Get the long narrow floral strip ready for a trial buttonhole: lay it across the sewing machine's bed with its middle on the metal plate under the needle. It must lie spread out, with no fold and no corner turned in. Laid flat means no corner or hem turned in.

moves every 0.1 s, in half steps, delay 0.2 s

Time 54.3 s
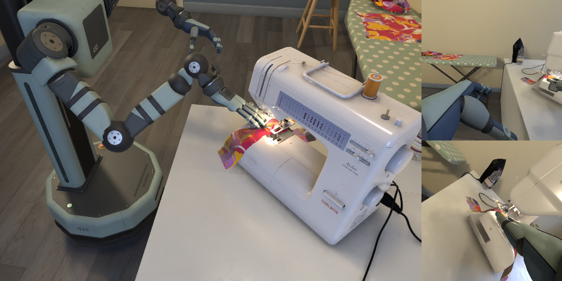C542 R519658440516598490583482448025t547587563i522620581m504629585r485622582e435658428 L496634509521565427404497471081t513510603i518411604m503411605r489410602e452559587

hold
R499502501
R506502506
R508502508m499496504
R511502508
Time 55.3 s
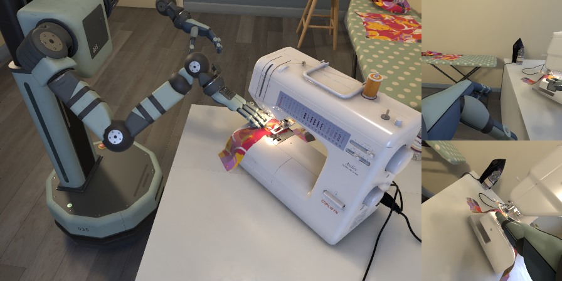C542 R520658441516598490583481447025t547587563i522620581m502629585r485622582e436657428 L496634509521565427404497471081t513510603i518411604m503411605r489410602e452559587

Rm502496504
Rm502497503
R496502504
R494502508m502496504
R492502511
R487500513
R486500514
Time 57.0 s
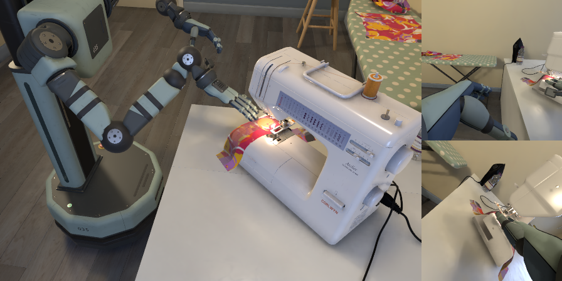C542 R515655447518598488582478448023t547587563i522620581m504625590r485622582e435655425 L496634509521565427404497471081t513510603i518411604m503411605r489410602e452559587

R484496507483496469500m500502497
R483500508483496469500
R483502506483494469500m500501499
R483504503484492470500
R480504494486490475500
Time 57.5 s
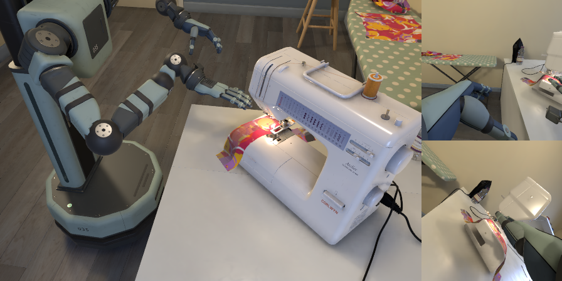C542 R512653447542587475575451455024t547587563i522620581m504628586r485622582e433640408 L496634509521565427404497471081t513510603i518411604m503411605r489410602e452559587

R477500475492482486500
R473500456497476497500
R475502455501476504500
R479504467503480506500
R483504475500482506500e480404500
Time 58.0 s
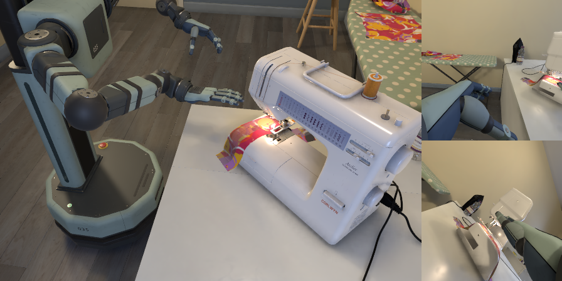C542 R508652443560575474570434471025t547587563i522620581m504629585r485622582e430611398 L496634509521565427404497471081t513510603i518411604m503411605r489410602e452559587

R484502470500484506500e483406511
R483500455500482508500e465426504
R482498448501476513500e442446490
R490496453501474518500e439460487
R504494465500476525500
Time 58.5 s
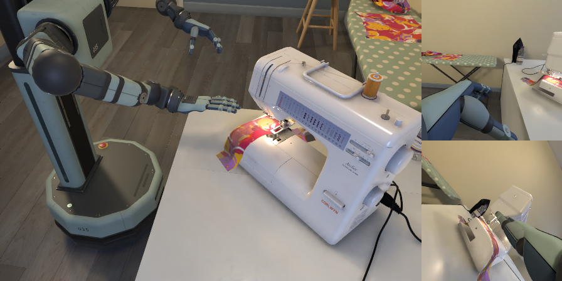C542 R504653435560579486577438482025t547587563i522620581m504629585r485622582e422587397 L496634509521565427404497471081t513510603i518411604m503411605r489410602e452559587

R514494472497480531500
R520492475497480534500
R520492475499482533500
R518492476499482533500
R520492477499480533500
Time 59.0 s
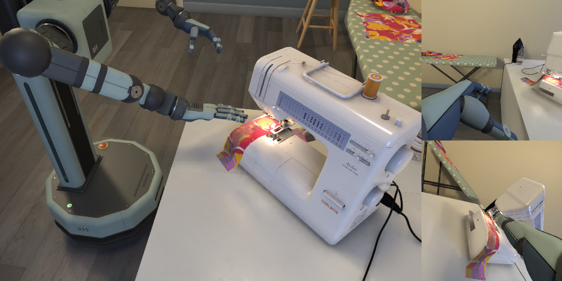C542 R505652425543590497590457501025t547587563i522620581m504629585r485622582e412576398 L496634509521565427404497471081t513510603i518411604m503411605r489410602e452559587

R521492479499480533500
R517492483499484527500
R511494489500488520500
R506496494500492511500
R501498499500496506500
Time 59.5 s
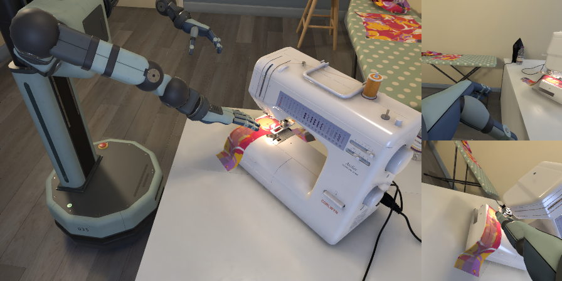C542 R510651419516599501597484517025t547587563i522620581m504629585r485622582e418571404 L496634509521565427404497471081t513510603i518411604m503411605r489410602e452559587

hold
hold
R501500501493502501500
R504504501489502503500
R508508503483502506500
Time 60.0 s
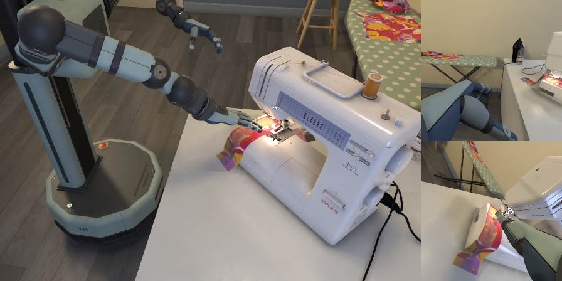C542 R511650418510599502597490520025t547587563i522620581m504629585r485622582e420570405 L496634509521565427404497471081t513510603i518411604m503411605r489410602e452559587

R508510503480500506500
R507512504486500503500
R503512503
R501510501
R499506501500500500500
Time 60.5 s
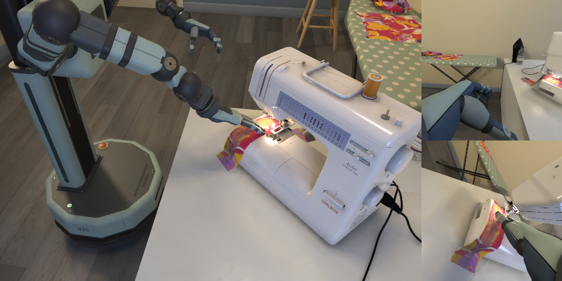C542 R513653418506599489598496520025t547587563i522620581m504629585r485622582e426568411 L496634509521565427404497471081t513510603i518411604m503411605r489410602e452559587

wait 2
Rm500498502
hold
Rm501498503
R500500497
R501500496
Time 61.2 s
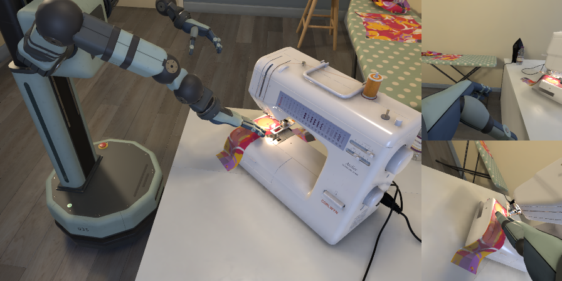C542 R513654418507599489598496520025t547587563i522620581m503630584r485622582e427569411 L496634509521565427404497471081t513510603i518411604m503411605r489410602e452559587

R504500493m501497504
R507500490
R508502489m500496504
R506502489m499498502
R503502492m499497503
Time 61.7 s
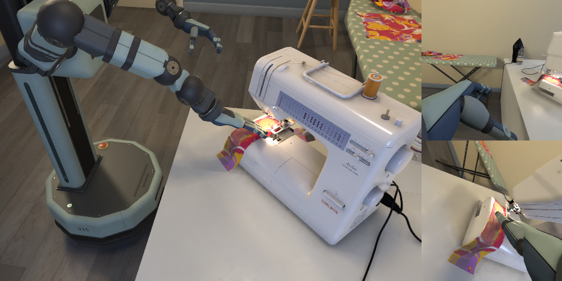C542 R515654416507599489598495520026t547587563i522620581m505630584r485622582e427569411 L496634509521565427404497471081t513510603i518411604m503411605r489410602e452559587

R501502493m499496504
R501500496
Rm498495505
hold
hold
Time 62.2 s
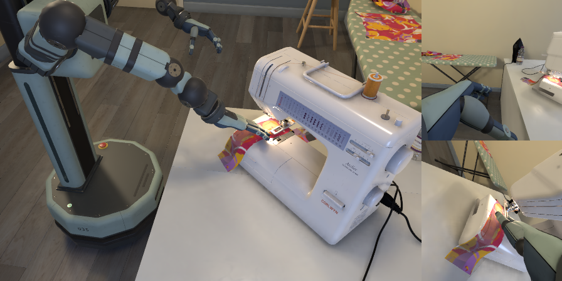C542 R516654415507599489598495521025t547587563i522620581m505629585r485622582e428570411 L496634509521565427404497471081t513510603i518411604m503411605r489410602e452559587

Rm498496505
hold
hold
hold
Rm499495505
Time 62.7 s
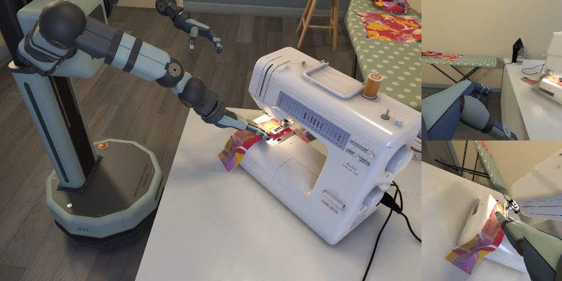C542 R516654415507599489598495521025t547587563i522620581m504629585r485622582e428570411 L496634509521565427404497471081t513510603i518411604m503411605r489410602e452559587

hold
hold
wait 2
Rm500495505
hold
hold
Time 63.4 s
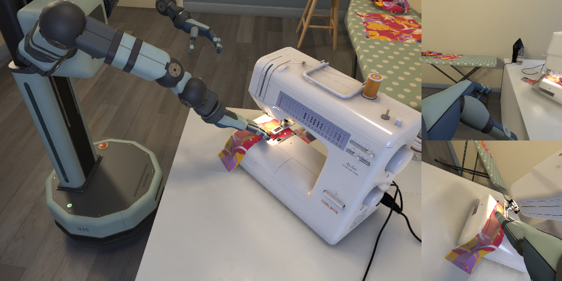C542 R516654415507599489598495521025t547587563i522620581m503629585r485622582e428570411 L496634509521565427404497471081t513510603i518411604m503411605r489410602e452559587

hold
Rm500495506
hold
Rm500495506
hold
hold
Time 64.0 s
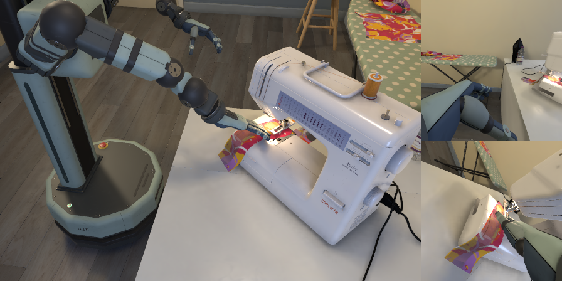C542 R516654415507599489598495520025t547587563i522620581m503629585r485622582e428570411 L496634509521565427404497471081t513510603i518411604m503411605r489410602e452559587

hold
hold
hold
hold
hold
hold
Rm500494506
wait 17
Rm501494506
hold
hold
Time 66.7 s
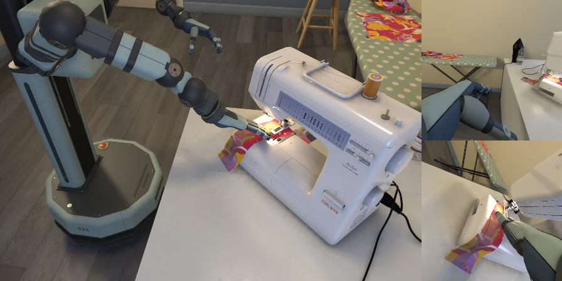C542 R516654415507599489598495520025t547587563i522620581m504629586r485622582e428570411 L496634509521565427404497471081t513510603i518411604m503411605r489410602e452559587

hold
R496502499
R497502494
R497502492
R496504490m499495506
R496500490
R494496492500502500500m497494506
R492486492501502499500
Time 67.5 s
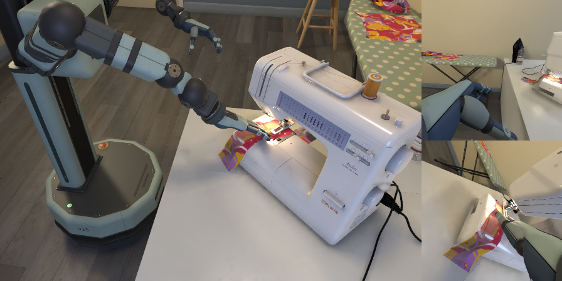C542 R516654413507599489598495521025t547587563i522620581m506629585r485622582e428570411 L496634509521565427404497471081t513510603i518411604m503411605r489410602e452559587

R484476490503500494500m498496504
R472470483507500490500m499499501
R460470474511500486500m500504496
R462476476513498487500m501505495
R472482483508498492500
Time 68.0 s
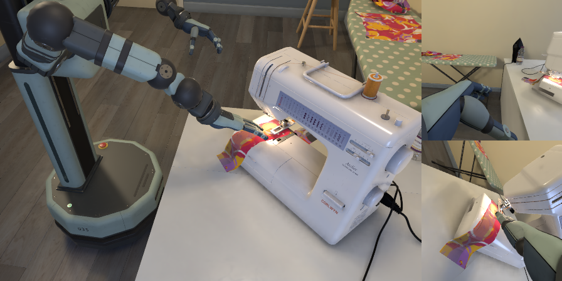C542 R513650410511599491598490520022t547587563i522620581m503624591r485622582e422569407 L496634509521565427404497471081t513510603i518411604m503411605r489410602e452559587

R486490491504500496500e479510482
hold
hold
hold
hold
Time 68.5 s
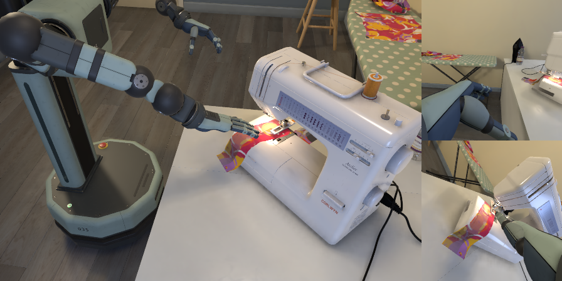C542 R508647407518598498596482520025t547587563i522620581m504629586r485622582e412571400 L496634509521565427404497471081t513510603i518411604m503411605r489410602e452559587

Re497516489
Re492532477
R499498501e492540475
Re493540476
Re496540479
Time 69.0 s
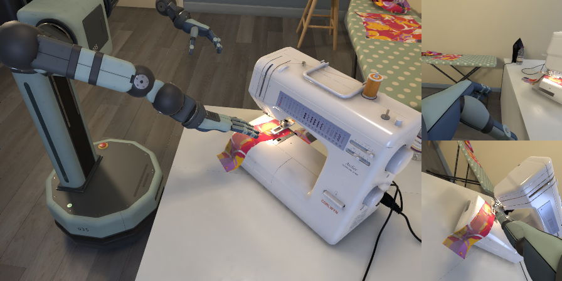C542 R508647406518598498597482519025t547587563i522620581m504629586r485622582e411574398 L496634509521565427404497471081t513510603i518411604m503411605r489410602e452559587

R497498503500498500500e496538482
R499498504e499536484
Re501536487
R499496501e500534489
R493492499500500497500e490522490
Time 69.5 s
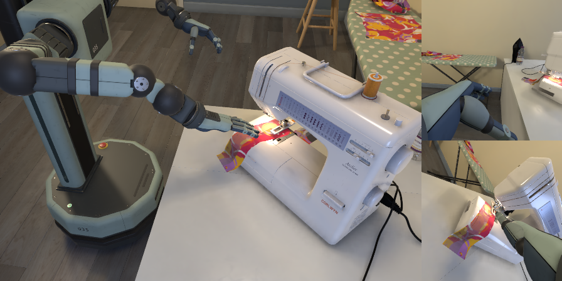C542 R508647407518598498596483520025t547587563i522620581m504629586r485622582e408585392 L496634509521565427404497471081t513510603i518411604m503411605r489410602e452559587

R484484496501502496500e482514490
R469474489503502492500
R458464483504504487500
R449460477506504486500
R448456476507504484500
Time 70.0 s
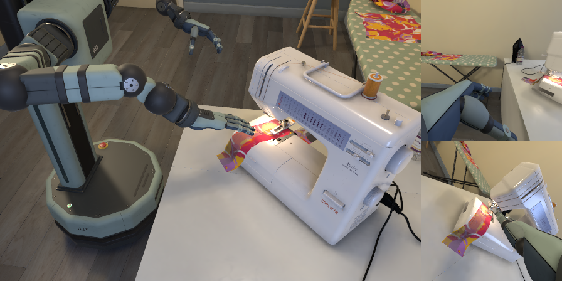C542 R503643405523597500596478519025t547587563i522620581m504629586r485622582e403591389 L496634509521565427404497471081t513510603i518411604m503411605r489410602e452559587

R449458477507504484500
R453460482506504486500
R463468486504502490500
R475478491503502494500
R487488496
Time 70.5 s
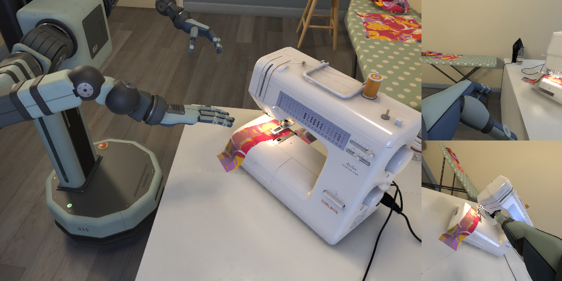C542 R491633399536593504592464513025t547587563i522620581m504629586r485622582e386604385 L496634509521565427404497471081t513510603i518411604m503411605r489410602e452559587

hold
R499498501500500500500
hold
hold
hold
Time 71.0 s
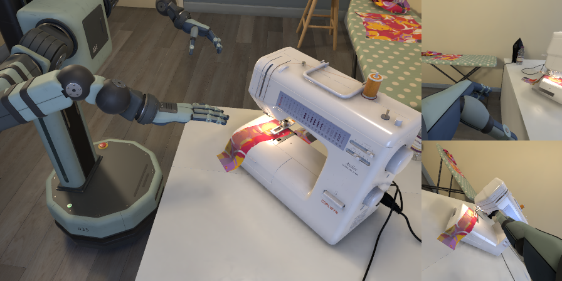C542 R489631398537593505592462512025t547587563i522620581m504629586r485622582e383607385 L496634509521565427404497471081t513510603i518411604m503411605r489410602e452559587

hold
hold
hold
hold
hold
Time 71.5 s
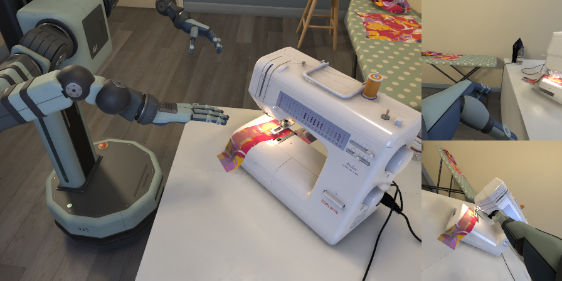C542 R489631398537593505592463512025t547587563i522620581m504629586r485622582e383607385 L496634509521565427404497471081t513510603i518411604m503411605r489410602e452559587

done
